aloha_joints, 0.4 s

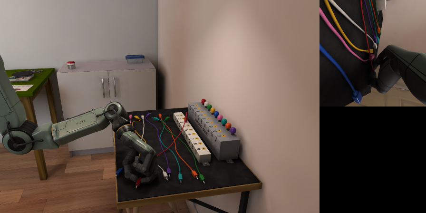R joints 7 6 102 -52 -79 1, 538 -248 7, -32 -67 -67, 89 -46 4, 0, tips 21 43 128, 24 68 131, 8 52 78, -13 49 70. Torso joints 538. Base. Camera 443 -872 529, 24 90 -38, 97 -25 0
[0.120, 0.112, 1.783, -0.902, -1.377, 0.009, 0.00, 0.021, 0.043, 0.128, 0.024, 0.068, 0.131, 0.008, 0.052, 0.078, -0.013, 0.049, 0.070, 0.538, 0.000, 0.000, 0.000]

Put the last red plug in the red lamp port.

[0.064, 0.203, 1.848, -0.847, -1.516, 0.082, 0.00, 0.024, 0.052, 0.124, 0.027, 0.057, 0.125, 0.008, 0.054, 0.074, -0.013, 0.051, 0.067, 0.538, 0.000, 0.000, 0.000]
